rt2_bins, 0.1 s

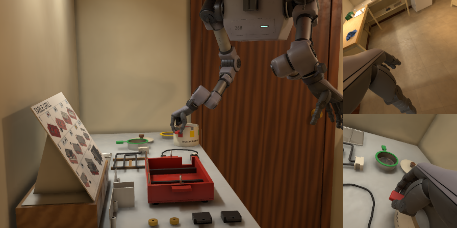R 144 -363 949, 21 -1 -98, 2 -100 1, 16, tips 15 27 124, 21 58 125, 5 58 125, -12 43 55, -28 40 51. L 562 423 1120, 24 2 -97, 72 -67 17, 96, tips 15 12 123, 26 -105 124, 5 -106 125, -16 -106 122, -40 -102 103. Base. Camera 1795 610 1334, -84 -52 -15, -52 85 -1

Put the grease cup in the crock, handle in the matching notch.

0 128 128 128 128 128 128 214 128 124 129 128 130 128 128 130 129 128 128 128 128 128 128 128 128 128 128 128 128 0 128 128 128 128 128 128 128 128 128 128 128 128 128 128 128 128 128 128
